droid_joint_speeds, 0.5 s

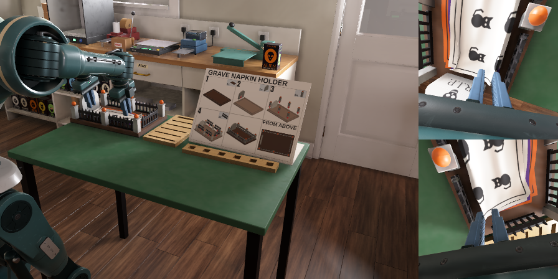R joints 75 1 -91 45 71 -70 -44, 614 -27 84, 20 0 -98, 98 0 20, 14. L joints 75 23 -91 60 73 -68 -48, 615 162 85, 20 0 -98, -98 -1 -20, 14. Torso joints 461. Base. Camera -549 -937 634, 82 38 -42, 43 -90 2

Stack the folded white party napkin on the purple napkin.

[0.11, 0.06, 0.02, 0.12, 0.07, -0.12, 0.03, 0.87, 0.09, 0.05, 0.05, 0.11, 0.03, -0.14, 0.03, 0.87, 0.000, 0.000, 0.000, 0.000]
